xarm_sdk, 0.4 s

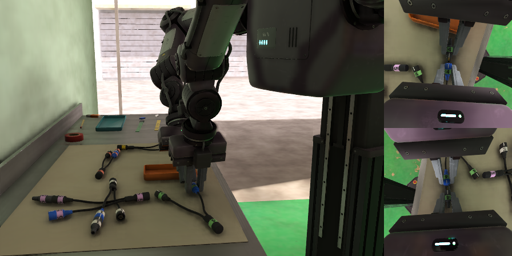R 264 -144 843, 12 55 -83, 98 -18 2, 15. L 273 -94 841, -7 -29 -95, -98 19 2, 16. Base. Camera 620 575 1136, -44 -87 -22, -89 45 0
right.set_servo_cartesian([264.2, -143.8, 843.2, 178.3, -34.0, 80.3])
right.set_gripper_position(114)
left.set_servo_cartesian([273.4, -94.1, 840.9, 178.8, -17.3, -100.3])
left.set_gripper_position(125)
base.move(0.0, 0.0, 0.0)

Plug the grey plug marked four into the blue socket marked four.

right.set_servo_cartesian([264.3, -140.4, 843.9, 179.4, -33.4, 79.4])
right.set_gripper_position(0)
left.set_gripper_position(1)
base.move(0.0, 0.1, 0.0)
